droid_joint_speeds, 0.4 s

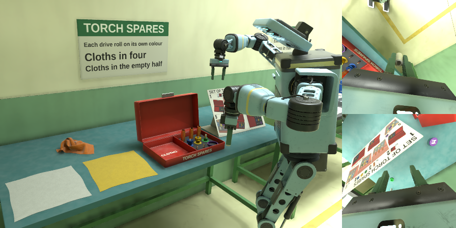R joints 141 50 -124 105 -62 83 -68, 426 -278 327, 0 5 -100, 92 40 2, 58. L joints 96 82 -90 132 -93 88 -130, 304 365 183, 1 1 -100, 0 100 1, 18. Torso joints 513. Base. Camera 290 1472 665, 23 -92 -32, -97 -25 4

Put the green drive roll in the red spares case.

[-0.03, 0.44, 0.09, -0.06, -0.27, 0.29, -0.48, 0.47, 0.00, 0.00, 0.00, 0.00, 0.00, 0.00, 0.00, 0.88, 0.000, 0.000, 0.000, 0.000]
